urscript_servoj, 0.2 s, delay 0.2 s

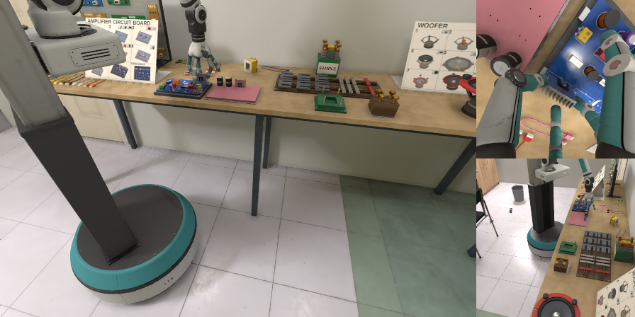R joints -8 43 109 0 28 -98, 550 74 841, 0 0 -100, -28 96 0, 46, tips 0 -32 146, 93 -30 143, 19 27 147, -16 23 145, -94 -30 143. Torso joints 734. Base. Camera -81 -889 1239, 52 58 -63, 74 -67 -1
servoj([-0.1465, 0.7516, 1.9034, 0.0082, 0.4830, -1.7140])
rq_move(181)
set_thumb([0.000, -0.032, 0.146])
set_index([0.093, -0.030, 0.143])
set_middle([0.019, 0.027, 0.147])
set_ring([-0.016, 0.023, 0.145])
set_little([-0.094, -0.030, 0.143])
set_torso([0.734])
set_base([0.000, 0.000, 0.0000])

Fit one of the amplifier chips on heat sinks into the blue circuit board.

servoj([-0.1461, 0.7662, 1.8950, 0.0065, 0.4782, -1.7217])
rq_move(204)
set_thumb([0.000, -0.026, 0.145])
set_middle([0.017, 0.021, 0.144])
